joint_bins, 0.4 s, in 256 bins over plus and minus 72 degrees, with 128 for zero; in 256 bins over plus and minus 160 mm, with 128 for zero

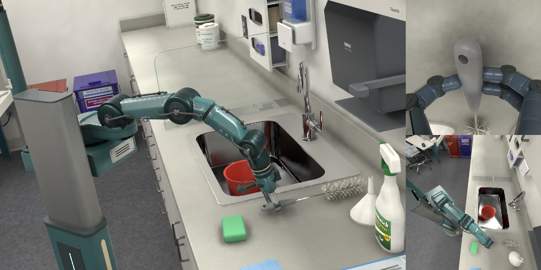R joints 91 -10 74 53 11 43 -132, 165 -609 20, 16 -15 -98, 72 70 1, 17, tips 0 -18 108, 10 13 108, -10 14 108. Torso joints 815. Camera -1004 -1237 847, 74 54 -39, 54 -83 -13

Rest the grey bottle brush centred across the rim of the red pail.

130 120 93 167 131 117 137 6 128 128 128 128 128 128 128 128 128 128
